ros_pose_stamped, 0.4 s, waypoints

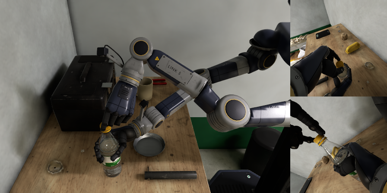R 732 252 111, 20 97 -10, 98 -20 1, 25, tips 15 25 122, 20 69 123, 5 61 123, -13 67 121, -27 81 109. L 730 220 222, 42 -2 -91, -7 -100 0, 13, tips 15 -27 124, 16 -66 125, 6 -45 63, -10 -42 57, -22 -41 51. Camera 617 720 663, -1 -82 -57, -100 1 0
right_pose: {position: {x: 0.7325, y: 0.2519, z: 0.1114}, orientation: {x: -0.572, y: -0.472, z: -0.522, w: 0.422}}
right_gripper: {position: 0.0250}
right_thumb: {thumb_x: 0.0152, thumb_y: 0.0250, thumb_z: 0.1218}
right_index: {index_x: 0.0202, index_y: 0.0690, index_z: 0.1233}
right_middle: {middle_x: 0.0046, middle_y: 0.0611, middle_z: 0.1232}
right_ring: {ring_x: -0.0126, ring_y: 0.0669, ring_z: 0.1206}
right_little: {little_x: -0.0271, little_y: 0.0809, little_z: 0.1086}
left_pose: {position: {x: 0.7298, y: 0.2203, z: 0.2216}, orientation: {x: 0.976, y: -0.032, z: 0.218, w: 0.005}}
left_gripper: {position: 0.0131}
left_thumb: {thumb_x: 0.0151, thumb_y: -0.0274, thumb_z: 0.1240}
left_index: {index_x: 0.0159, index_y: -0.0665, index_z: 0.1249}
left_middle: {middle_x: 0.0064, middle_y: -0.0445, middle_z: 0.0631}
left_ring: {ring_x: -0.0096, ring_y: -0.0416, ring_z: 0.0567}
left_little: {little_x: -0.0217, little_y: -0.0413, little_z: 0.0511}

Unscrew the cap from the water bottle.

right_pose: {position: {x: 0.7321, y: 0.2512, z: 0.1116}, orientation: {x: -0.574, y: -0.470, z: -0.519, w: 0.424}}
right_gripper: {position: 0.0097}
right_thumb: {thumb_x: 0.0212, thumb_y: 0.0570, thumb_z: 0.1118}
right_index: {index_x: 0.0202, index_y: 0.0499, index_z: 0.1193}
right_middle: {middle_x: 0.0046, middle_y: 0.0581, middle_z: 0.1222}
right_ring: {ring_x: -0.0116, ring_y: 0.0599, ring_z: 0.1186}
right_little: {little_x: -0.0271, little_y: 0.0789, little_z: 0.1086}
left_pose: {position: {x: 0.7295, y: 0.2181, z: 0.2222}, orientation: {x: 0.975, y: 0.051, z: 0.218, w: -0.010}}
left_gripper: {position: 0.0000}
left_thumb: {thumb_x: 0.0208, thumb_y: -0.0637, thumb_z: 0.1078}
left_index: {index_x: 0.0211, index_y: -0.0306, index_z: 0.1081}
left_middle: {middle_x: 0.0064, middle_y: -0.0447, middle_z: 0.0630}
left_ring: {ring_x: -0.0106, ring_y: -0.0426, ring_z: 0.0557}
left_little: {little_x: -0.0214, little_y: -0.0414, little_z: 0.0507}
